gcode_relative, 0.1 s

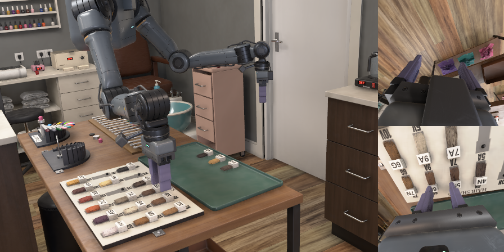R 333 -684 53, 0 0 -100, -61 79 0, 41. L 614 183 56, 0 0 -100, 0 -100 0, 94. Base. Camera 573 -1651 511, -15 94 -30, 99 14 -7

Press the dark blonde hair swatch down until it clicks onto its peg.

T1 G91 G1 X12.3 Y-14.2 Z0.0
